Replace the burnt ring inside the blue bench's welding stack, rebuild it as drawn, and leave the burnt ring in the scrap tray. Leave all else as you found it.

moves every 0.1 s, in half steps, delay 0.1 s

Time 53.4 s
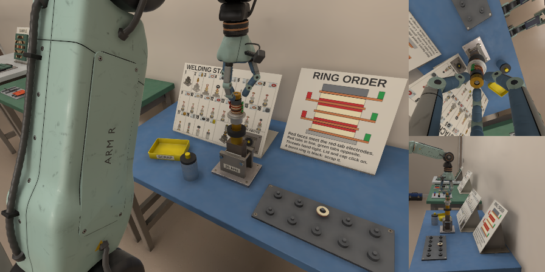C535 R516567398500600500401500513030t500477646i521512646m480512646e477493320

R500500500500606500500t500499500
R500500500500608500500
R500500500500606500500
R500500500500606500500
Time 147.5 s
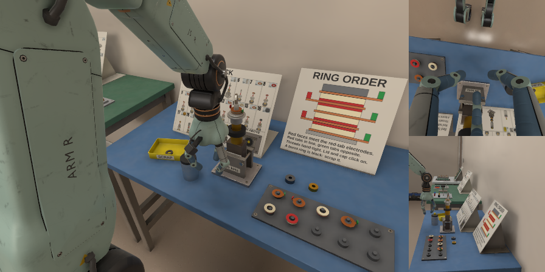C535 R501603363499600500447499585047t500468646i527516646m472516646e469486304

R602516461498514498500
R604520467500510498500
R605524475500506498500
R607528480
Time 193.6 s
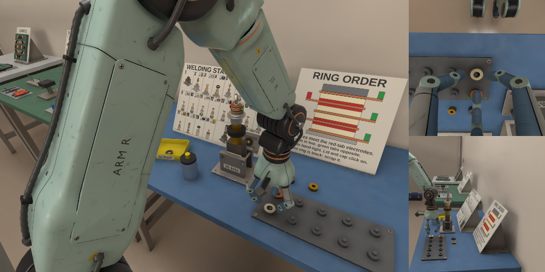C535 R533627353499600500455500589044t500468646i525514645m475514646e489496317

R500518500
R500504500500502500500
hold
hold
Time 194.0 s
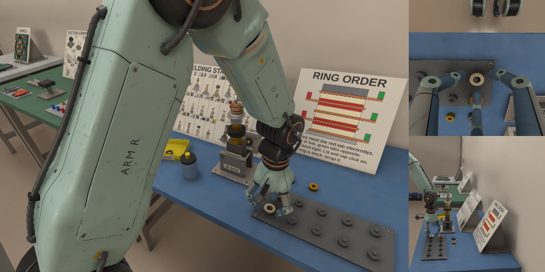C535 R533630353500600500456500590047t500468647i527516646m473516646e492498320

hold
R500514502t500512500i490494500m510494500
R502524502
R502518502t500505500i493496500m507496500
Rt500504498i495497498m505497498
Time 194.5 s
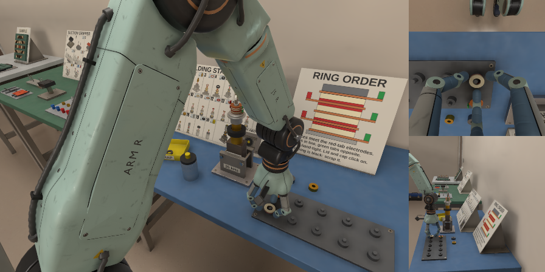C535 R534633353500600500456500590032t500477647i521512647m479512647e493500321

Rt500505498i495497498m506497498
Rm505498498
Rt500503500
Rt500503499m504498498
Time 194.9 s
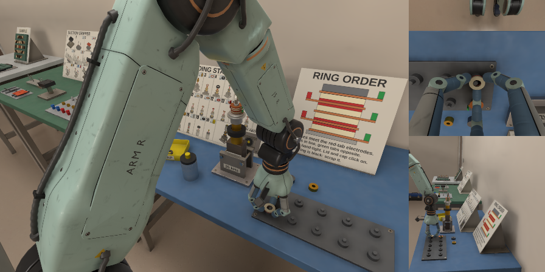C535 R534634353500600500456500590026t500480646i518511646m482511646e494500321

R500498500m504497498
R500494500
R500486500
R500474500i495498498
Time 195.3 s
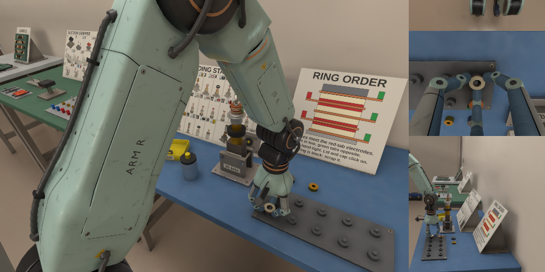C535 R534633353500600500456500590026t500479646i518511646m482510646e494500321

R500450502
R500426504
R498410506
R496400508
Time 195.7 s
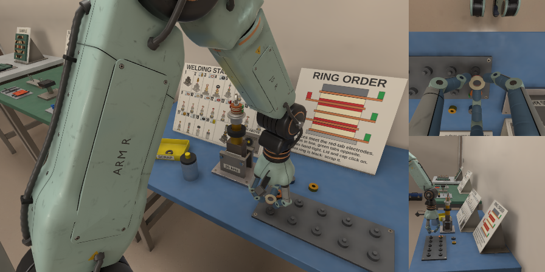C535 R534622354500600500456500590026t500479646i518511646m482510646e488495316

R495400510
R495398512
R495400512
R495398512
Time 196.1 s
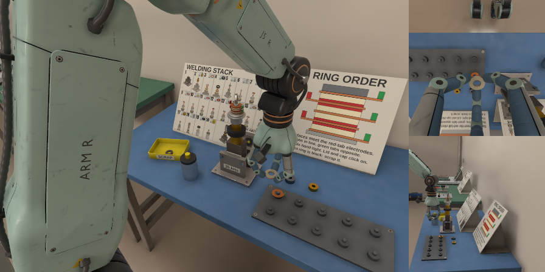C535 R533600355500600500456500590026t500479646i518511646m482510646e478489308

R495400514
R493400520
R488406531i496496498m505499498
R484416547
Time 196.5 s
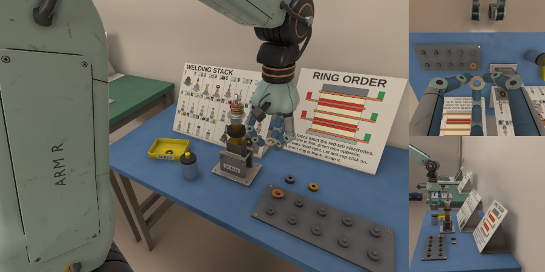C535 R531577359500600500456500590026t500479646i518511646m482510646e471486302

R477430565
R470446581
R465466590
R463480594
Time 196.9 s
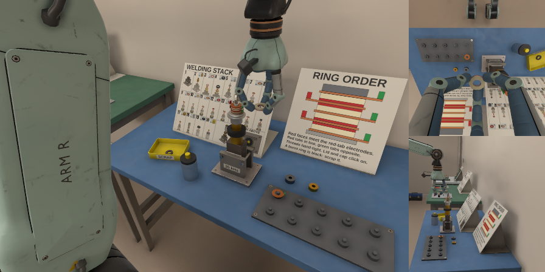C535 R526561372500600500456500590026t500479646i519510646m482511646e472486305

R463486592
R467494586t500504499i495498499m503498499
R474512567502500500500
R484530545
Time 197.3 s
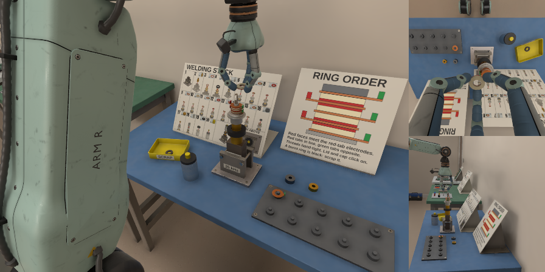C535 R518558392500600499456501590026t500479646i519510646m482511646e476491316

R491532522
R498528506
R500516500
hold
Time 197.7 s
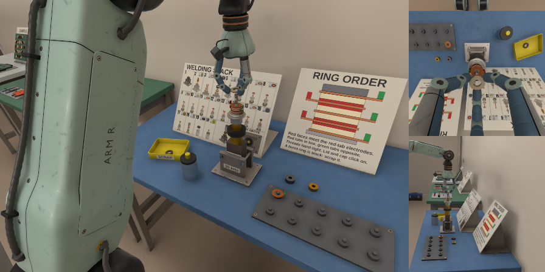C535 R516565398500600500456500590026t500480646i518511647m482511646e477493320

hold
hold
hold
R500506498504500496500
R500516498510500493500
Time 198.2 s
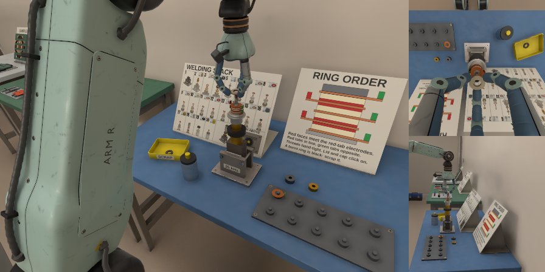C535 R516566398501600501456499590026t500480646i518511647m482511646e476492319

R498528496517500489500
R496538496519500487500
R496530496515500491500
R498516498508500494500i495497497
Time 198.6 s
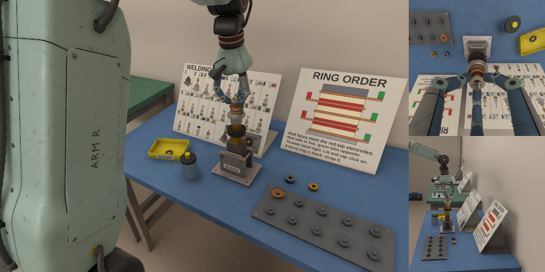C535 R515572397509599513455492589026t500480646i518511647m482511646e473489313

R500508500
R500504500
R502502502
R502502504
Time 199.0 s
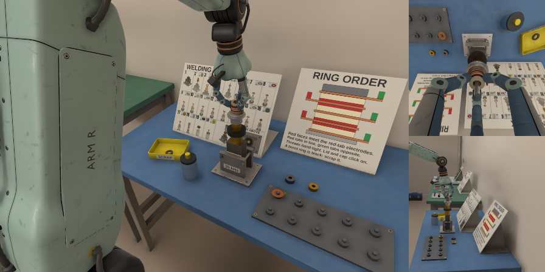C535 R515573397510598515455491589026t500480647i518511646m482511646e473489312

R502502504492500506500
R502502502483500511500
R502504502481500513500
R502502502483500511500
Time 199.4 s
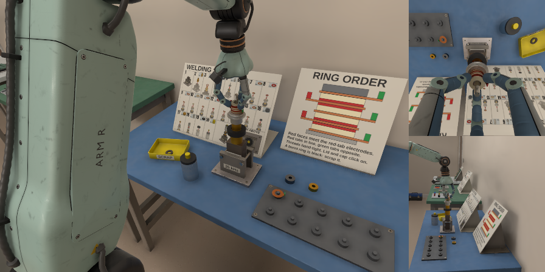C535 R516574398505600507456496589026t500480647i518511646m482511646e475491316

R502500502490500507500
R500500500
hold
hold
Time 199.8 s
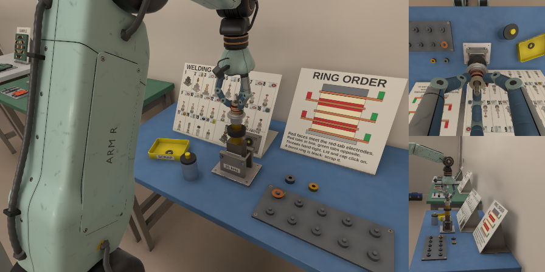C535 R516574398500600500456500590026t500480647i518511646m482511646e477493321

hold
Ri496498499
Rt500495502i504503502m497503502
Rt500477506i522513506m478513506
Rt500460506i535520505m465520505
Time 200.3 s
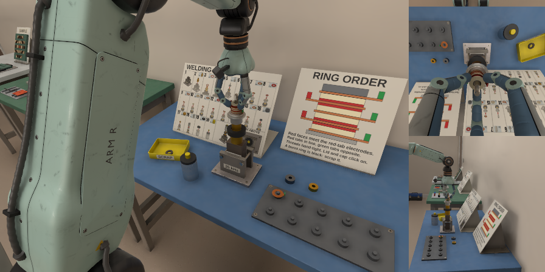C535 R516574398500600501456500590027t500479647i518511646m481511647e477493321

Rt500448498i540522501m460522500
Rt500464496i532517496m469517496
Rt500478494i522512494m478512494
Rt500491497
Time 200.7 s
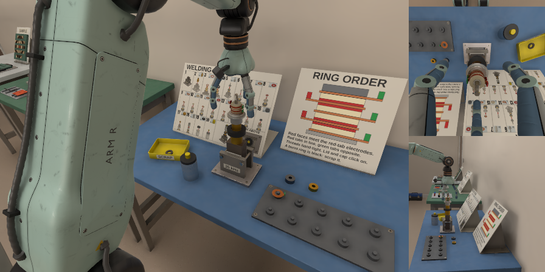C535 R516574398500600501456500590123t500427650i559534651m441534650e477493321

Rt500495498
Rt500497499
R500494500t500513500i490494500m510494500
R500482500t500515500i489494500m511494500
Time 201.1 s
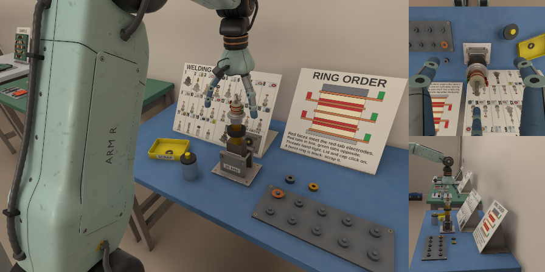C535 R516574398500600501456500590142t500418647i570540646m430540646e477493321

R502464498i490494500m510494500
R504444496t500506499i490495499m509495499
R513446485t500504500i490494500m510494500
R530464466t500504500i489494500m510494500
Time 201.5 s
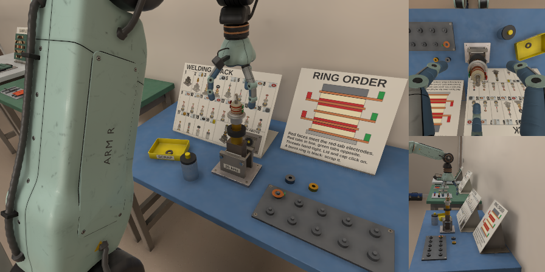C535 R516566397500600501456500590117t500434647i557533647m442533647e477493320

R545488446t500506500i489493500m511494500
R558504431t500508500i489494500m511494500
R564516423t500508500i489494498m511494499
R566526421498500500500t500509500i489494494m511494495
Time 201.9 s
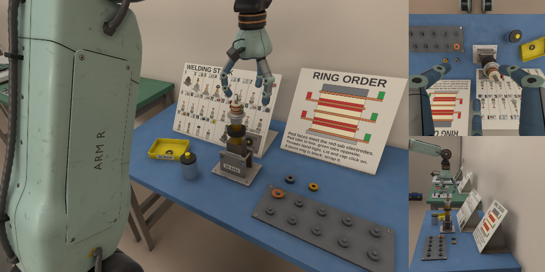C535 R525562386500600501456499590092t500441647i544525646m455526647e477490314

R562540427t500509500i490494490m510494491
R551560437t500509500i495497494m505497494
R539580452t500511495i496498494m504498494
R524594471t500512491m503499496
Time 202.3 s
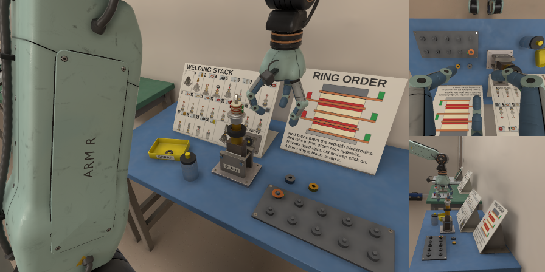C535 R539571370500600501456499590065t500452647i531518638m468518639e479489310

R513600487t500511491i500500499m501499499
R504606494t500505499i496497498m504497497
R500604500t500498502i500500499m500500499
R500602500t500501498i500500499
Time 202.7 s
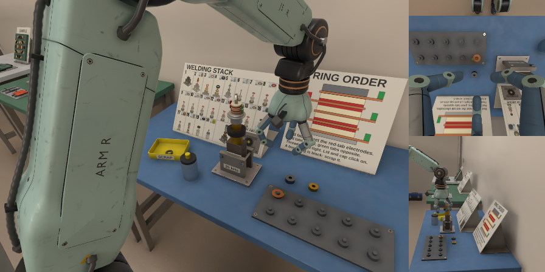C535 R542596366500600500456500590051t500465640i528516635m471516635e486494316

R500604500t500502497i499500499m501500499
R500602500t500504498i496498499m504498499
R500594500t500501497i501500500m499500500
R500588500i502501501
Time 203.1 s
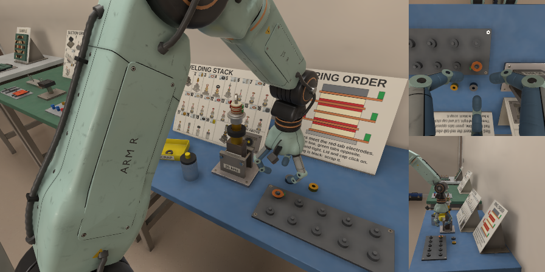C535 R542617366500600500456500590049t500466637i527516634m472516634e492499321

R498570500
R500548500m499501500
R500526500
hold
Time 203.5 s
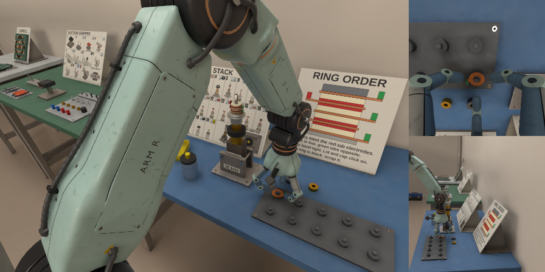C535 R542632366500600500456500590052t500466635i529517635m471517635e498506327

hold
hold
hold
hold
R500510500t500512498i490494498m510494498
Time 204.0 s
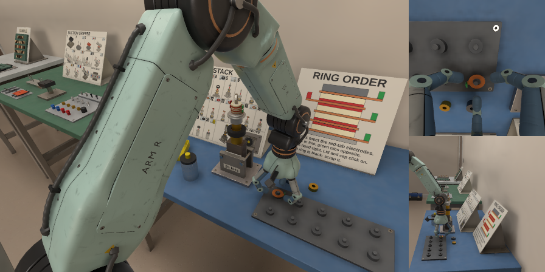C535 R542633366500600500456500590052t500466635i529517635m471517635e498506327

R500520500
R500516500t500510498m509495498
Rt500507499i494497499m506497499
Ri495497500m505497500
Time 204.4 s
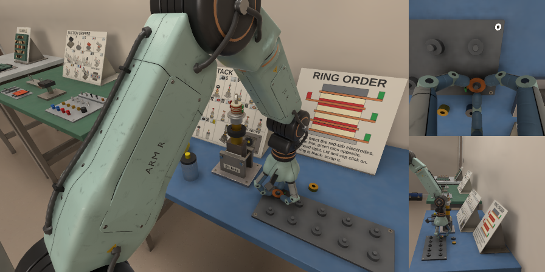C535 R542636366500600500456500590028t500479633i520511633m481511633e500508328

Rt500502500i498499499m502499499
Rt500502499i498498498m502499498
hold
R500500500
hold
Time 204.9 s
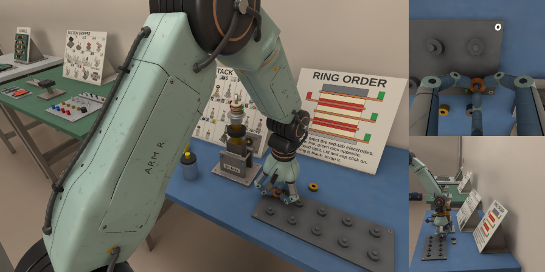C535 R542636366500600500456500590025t500480632i518510632m482511632e500507328

R500498500
R500494500
R500484500
R500472500
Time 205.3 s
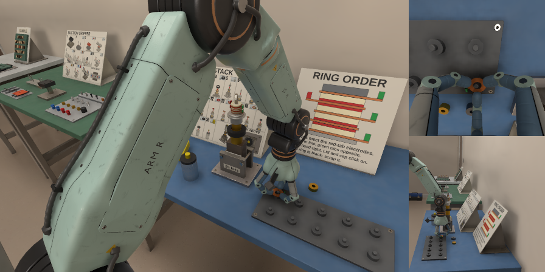C535 R542635366500600500456500590025t500481632i518510632m482511632e499507328

R500446500
R500420500500502500500
R500400500500504500500
R500394500500504500500
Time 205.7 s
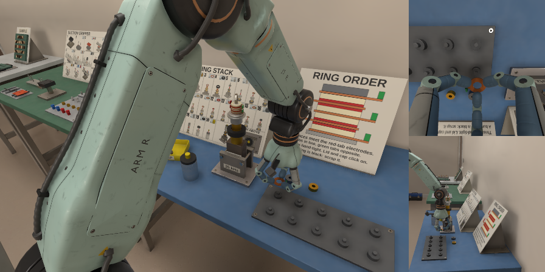C535 R542621366500600500457500590025t500481632i518510632m482511632e494502324

R500394500500506502500
R500392500500506502500
R500392500498506500500t500502499i498500500m501498500
R500392502498506500500
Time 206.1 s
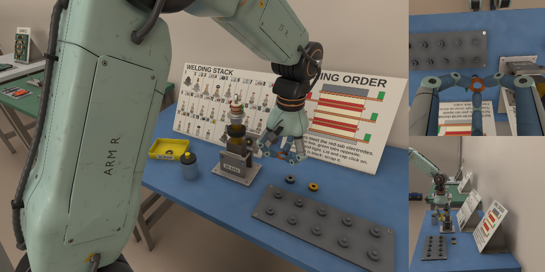C535 R542597366500600501460500592024t500481632i518510632m482511632e486494315

R494392508500506502500
R485396517500506502500
R470408536500506500500
R457424554500506500500
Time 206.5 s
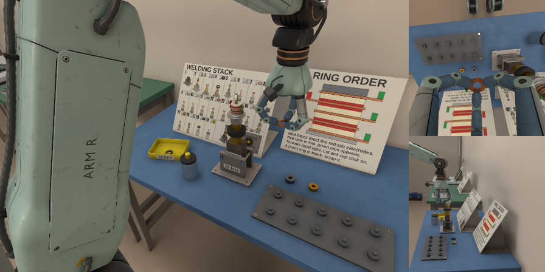C535 R540573369500600501465500594024t500481632i517511633m482510633e479490310

R444446567
R436466579500504502500i499499499m502500499
R434480583500504502500
R436488581500504500500
